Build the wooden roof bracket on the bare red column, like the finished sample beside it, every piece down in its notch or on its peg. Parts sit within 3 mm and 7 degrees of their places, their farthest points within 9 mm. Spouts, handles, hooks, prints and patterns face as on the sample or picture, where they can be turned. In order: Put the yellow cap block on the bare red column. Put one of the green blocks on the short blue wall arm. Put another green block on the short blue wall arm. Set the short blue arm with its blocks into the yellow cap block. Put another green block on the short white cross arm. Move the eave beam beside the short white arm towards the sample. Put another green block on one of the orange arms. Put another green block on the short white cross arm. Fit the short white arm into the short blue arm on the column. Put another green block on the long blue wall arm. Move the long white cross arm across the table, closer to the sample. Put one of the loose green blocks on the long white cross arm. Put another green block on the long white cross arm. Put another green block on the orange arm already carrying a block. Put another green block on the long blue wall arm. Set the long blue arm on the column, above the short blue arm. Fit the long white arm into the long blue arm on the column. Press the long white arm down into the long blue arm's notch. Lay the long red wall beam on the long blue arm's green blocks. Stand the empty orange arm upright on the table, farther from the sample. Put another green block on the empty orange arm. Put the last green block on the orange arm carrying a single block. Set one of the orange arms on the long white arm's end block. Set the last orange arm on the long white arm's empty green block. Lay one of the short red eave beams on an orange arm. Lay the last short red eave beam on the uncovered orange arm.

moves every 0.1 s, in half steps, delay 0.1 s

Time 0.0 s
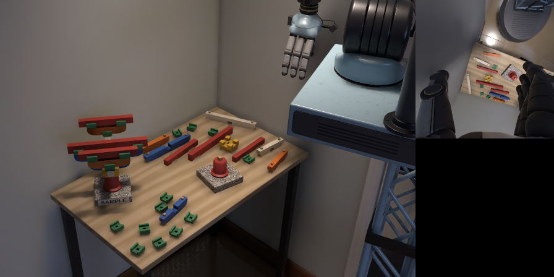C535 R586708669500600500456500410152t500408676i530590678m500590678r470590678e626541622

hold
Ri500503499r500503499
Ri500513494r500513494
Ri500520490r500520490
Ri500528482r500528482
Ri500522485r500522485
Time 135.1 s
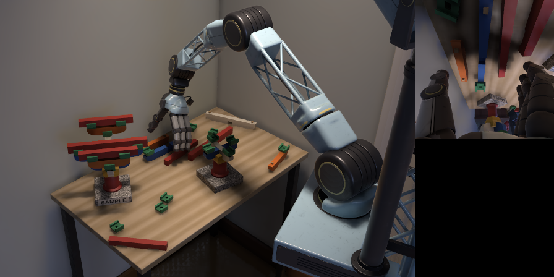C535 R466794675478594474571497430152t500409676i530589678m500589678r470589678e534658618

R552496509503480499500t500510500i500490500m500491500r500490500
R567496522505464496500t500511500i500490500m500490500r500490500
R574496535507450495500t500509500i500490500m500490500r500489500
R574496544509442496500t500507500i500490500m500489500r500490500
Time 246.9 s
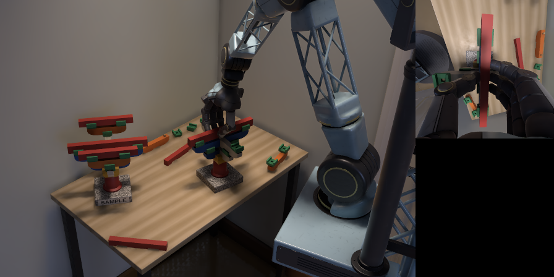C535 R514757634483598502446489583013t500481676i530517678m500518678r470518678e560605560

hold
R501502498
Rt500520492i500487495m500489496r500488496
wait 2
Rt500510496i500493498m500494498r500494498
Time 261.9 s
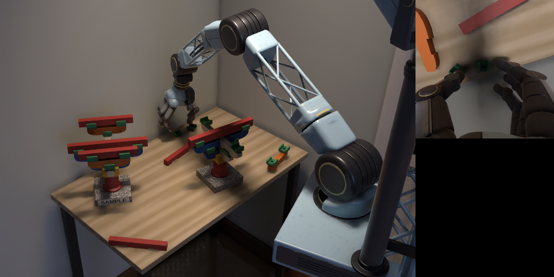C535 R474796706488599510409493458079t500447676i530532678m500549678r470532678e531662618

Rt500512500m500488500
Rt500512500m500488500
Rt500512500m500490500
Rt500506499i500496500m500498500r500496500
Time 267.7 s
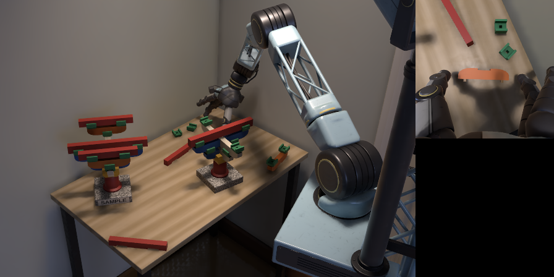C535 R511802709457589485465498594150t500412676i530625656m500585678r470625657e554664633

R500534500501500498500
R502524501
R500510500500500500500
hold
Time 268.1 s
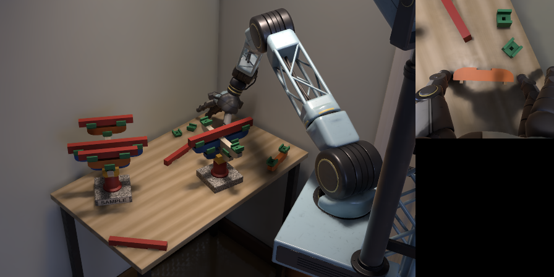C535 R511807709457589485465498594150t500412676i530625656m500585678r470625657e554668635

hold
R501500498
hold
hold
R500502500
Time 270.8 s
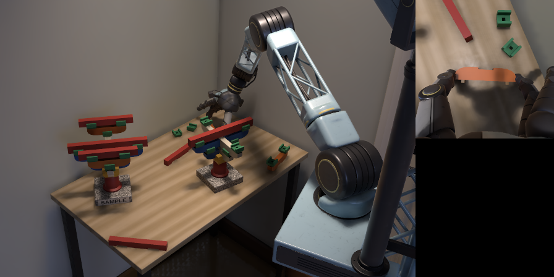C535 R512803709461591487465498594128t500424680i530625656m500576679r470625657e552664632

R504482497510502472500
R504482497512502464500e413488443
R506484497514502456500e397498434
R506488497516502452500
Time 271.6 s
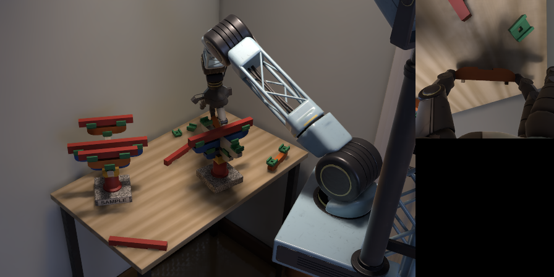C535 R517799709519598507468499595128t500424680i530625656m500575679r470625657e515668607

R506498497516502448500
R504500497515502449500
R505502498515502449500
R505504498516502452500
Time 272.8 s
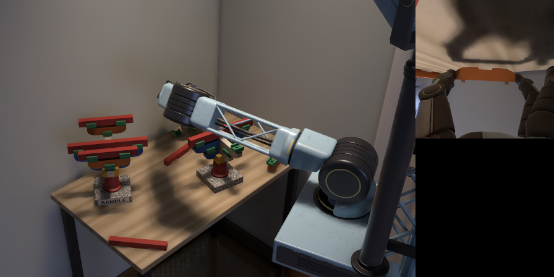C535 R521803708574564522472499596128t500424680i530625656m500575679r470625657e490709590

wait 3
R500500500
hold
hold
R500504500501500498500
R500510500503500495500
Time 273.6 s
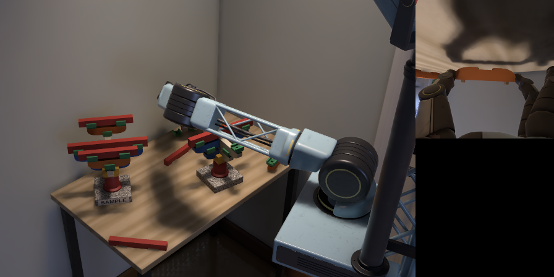C535 R521803708574563522472499596128t500424680i530625656m500575679r470625657e490710590

R498512499501500494500
R498510499501500494500
R503508499
R500508500502500496500
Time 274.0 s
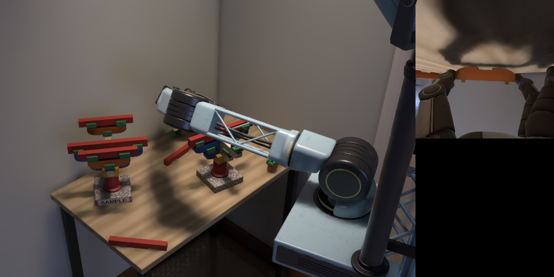C535 R521806708577560523472499596128t500424680i530625656m500576679r470625657e489715590

hold
hold
hold
hold
hold
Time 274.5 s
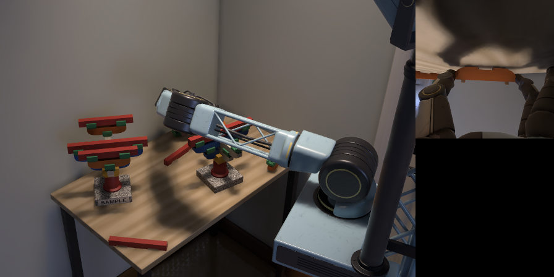C535 R520806708577559523472499596128t500424680i530625656m500576679r470625657e489716590

Rt500505504m500498502
Rt500504504m500495503
hold
Rt500504503m500495503
Rt500502502
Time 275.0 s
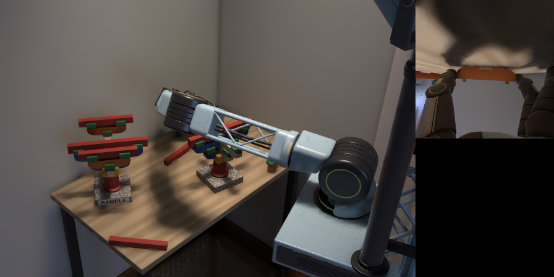C535 R520806708577559523472499596131t500424682i530625656m500578681r470625657e489716590

Rt500497500m500496503
hold
hold
Rt500493497m500514495
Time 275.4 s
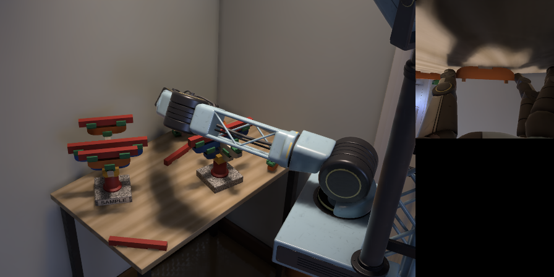C535 R520806708577559523472499596133t500420682i530625656m500577683r470625657e489716590

Rm500514495
Rm500514495
Rm500509497
Rt500492496m500501500
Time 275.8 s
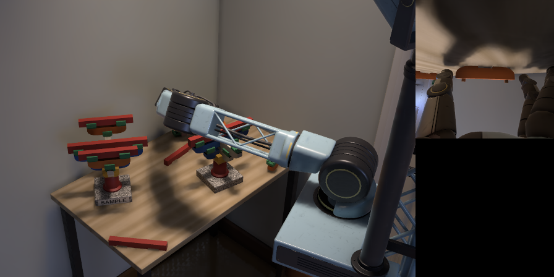C535 R520806708577559523472499596152t500414680i530625656m500592678r470625657e489716590

hold
hold
hold
hold
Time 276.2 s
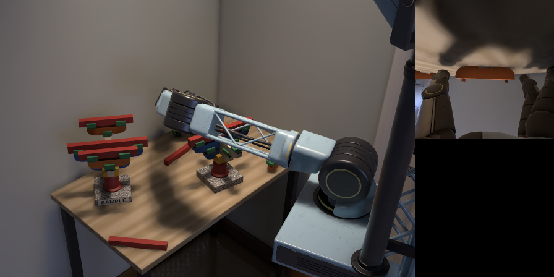C535 R520806708577559523472499596152t500408676i530625656m500591678r470625657e489716590

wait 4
R501488498
R499478497
R489468490
R480470478
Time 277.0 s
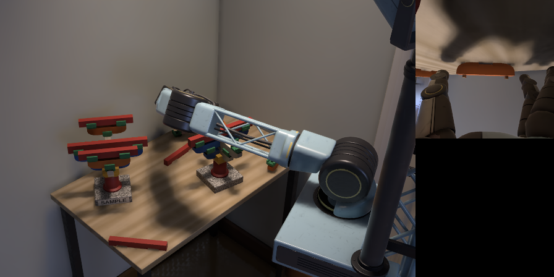C535 R520802708577559523472499596152t500408676i530625656m500591678r470625657e489713589

R468480467
R461492462
R468500470
R481502481
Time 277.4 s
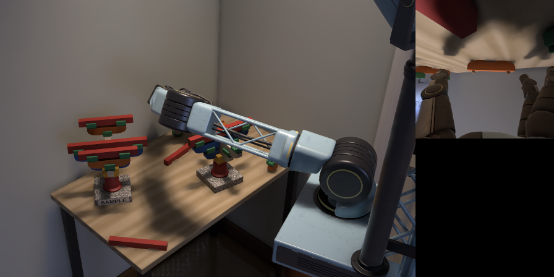C535 R513799701577559524471499596152t500408676i530625656m500591678r470625657e486710583

R491502491
R496502495
hold
R500500500
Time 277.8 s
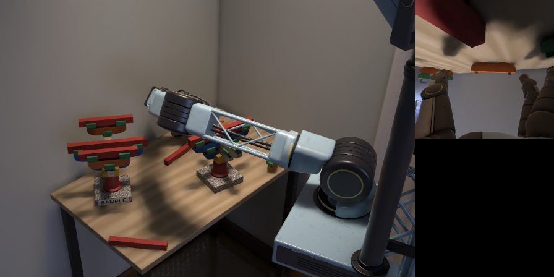C535 R511800699577559523472499596152t500408676i530625656m500591678r470625657e486710582

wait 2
Ri500498502r500498502
Ri500490508r500490508
Ri500480515r500478516
Ri500476516r500477515
Ri500477514r500476514
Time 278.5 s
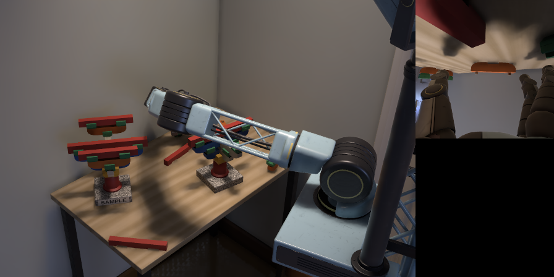C535 R511800699577559523472499596152t500408676i530612667m500591678r470611668e486710582

Ri500482509r500484508
hold
hold
hold
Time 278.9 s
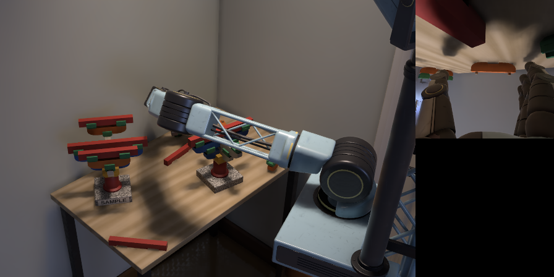C535 R511800699577559523472499596152t500407676i530591678m500591678r470592678e486710582

R500486500t500504500i500496500m500496500r500495500
R499468497t500507500i500493500m500493500r500492500
R497442492t500510500i500490500m500491500r500490500e496466482
R494424486499498502500t500510499i500490499m500490499r500490499e494450472
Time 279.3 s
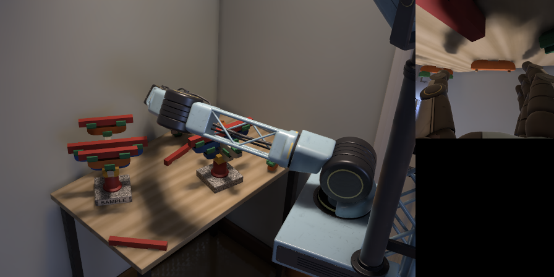C535 R511795699577559523472499596149t500413677i530585679m500585679r470585678e485706580

R486426479496486507500t500509499i500490499m500490499r500490499
R485440476496472512500t500508500i500490500m500490500r500490500
R483456477494460515500t500507500i500490500m500490500r500490500
R482468479491454520500t500506500i500489500m500489500r500489500e508398429
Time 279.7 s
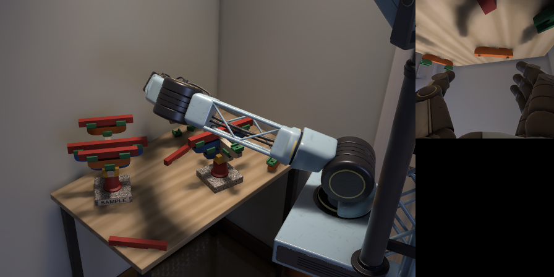C535 R508781695569564533458499591126t500423676i530572678m500572678r470572678e485687567

R483478484489452521500t500507499i500488500m500488500r500488500
R483482489488452519500t500507499i500488500m500488500r500488500
R484486492486452518500t500508499i500488500m500488500r500488500
R484490492484452517500t500509500i500489500m500488500r500488500
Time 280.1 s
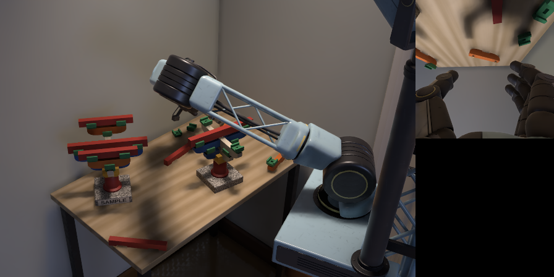C535 R504777692545576547429498571104t500431676i530558678m500558678r470558678e492664561

R485490494484452517500t500509500i500489500m500488500r500489500e571398528
R483492498482452513500t500510500i500488500m500489500r500489500
R481494497480452512500t500511500i500488500m500489500r500488500
R481494501478452511500t500511500i500488500m500488500r500488500e597422569
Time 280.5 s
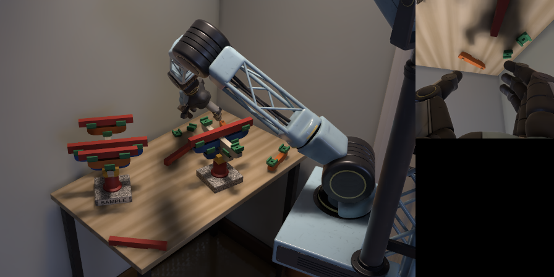C535 R499775691520585549409497541081t500441676i530545678m500545678r470545678e508644569

R481494501478452511500t500510500i500489500m500489500r500489500e588442569
R477496501477452508500t500511500i500495500m500495500r500495500e582458568
R477496506477452506500t500511500i500496500m500496500r500496500e572474570
R475498509475452505500t500512500e558490569
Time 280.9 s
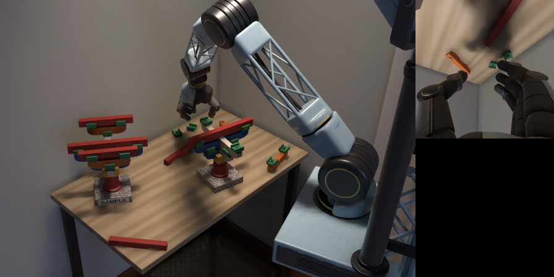C535 R494774691499592538400496507058t500452676i530534678m500534678r470534678e524635582

R469502511474450502500t500512500i500498500e554504574
R464504513473448499500t500505499i500496499m500496499r500496499e547518579
R458508519476452499500t500501500i500499500m500499500r500499500e528534576
R451512524479460498500t500502500
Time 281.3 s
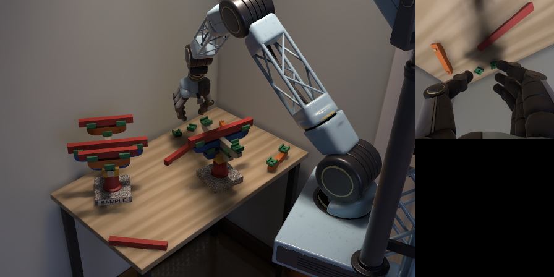C535 R487774693489597519404494471045t500463676i530531678m500531678r470531678e532638597

R446528535488476498500t500504499i500499500m500499500r500499500
R445542548t500511498i500495499m500495499r500496499
R457562547t500501500i500501500m500501500r500501500
R475576543t500499501
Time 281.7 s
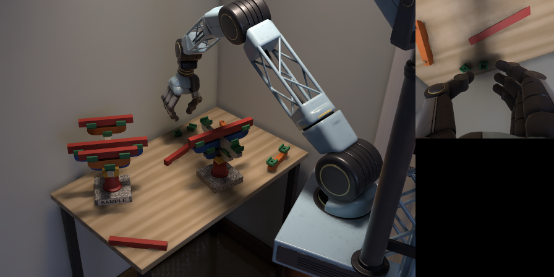C535 R476781701488599510410493458038t500468675i530529677m500529677r470529677e528653608

R491572529t500497501
R498556512
R501534503
R502518501
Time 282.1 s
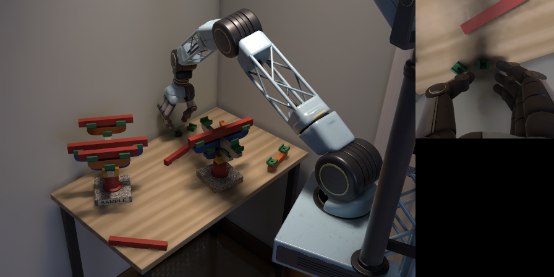C535 R474795706488599510409493458042t500466676i530532678m500532678r470532678e526662613

R502508501
hold
hold
hold
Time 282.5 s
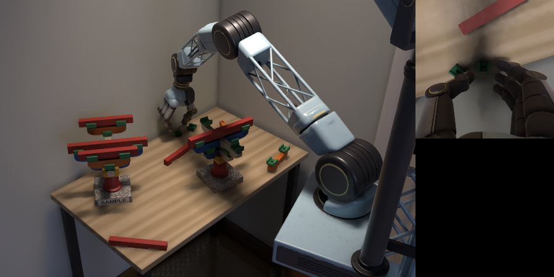C535 R474796706488599510409493458042t500466676i530532678m500532678r470532678e526662614

hold
R501512498
R501524498500498500500
R500534500
R502536501
R501532498
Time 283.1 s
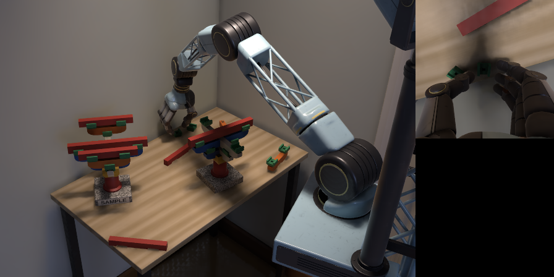C535 R474802706488599510410493457042t500466676i530532678m500532678r470532678e525666616

R500522500e494514503
R500510500e493508501
Re497504501
R500500500
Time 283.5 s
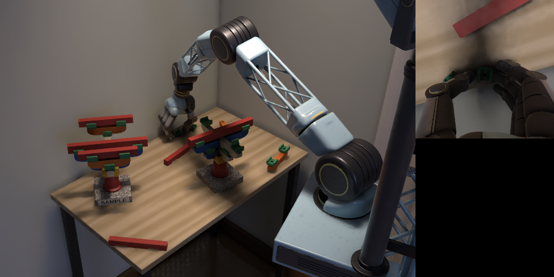C535 R474806706488599510410493457042t500466676i530532678m500532678r470532678e524668616

hold
Rt500510500m500493500
Rt500513500m500490499
Rt500514499
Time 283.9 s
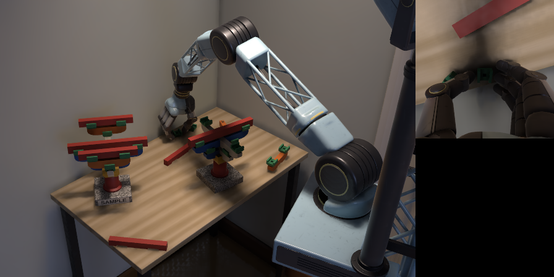C535 R474806706487599510410493457036t500470676i530532678m500529678r470532678e525668616

Rt500514498m500490498
Rt500515497m500489497
Rt500515498m500488497
Rt500515497
